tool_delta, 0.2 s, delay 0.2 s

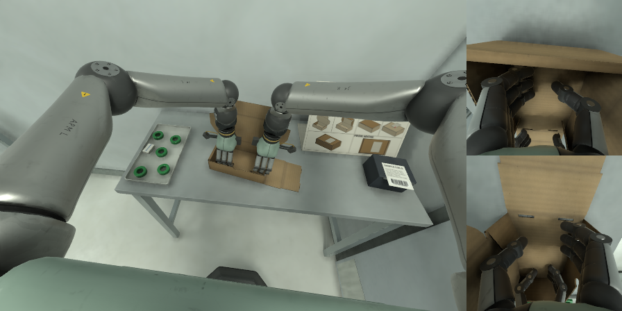R 113 578 429, -9 100 4, -16 2 -99, 54, tips 0 -37 145, 23 35 147, 0 35 147, -23 35 147. L -20 600 469, 2 100 -2, 31 1 95, 29, tips 0 21 143, 23 -25 145, 0 -26 145, -23 -23 146. Base. Camera 619, 0 78 63, 100 0 0

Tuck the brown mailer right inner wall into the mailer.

R505500500500500501499t500502500i500498500m500499500r500499500 L501500513499499501506t500506502i500501502m500500501r500498501 B500500500
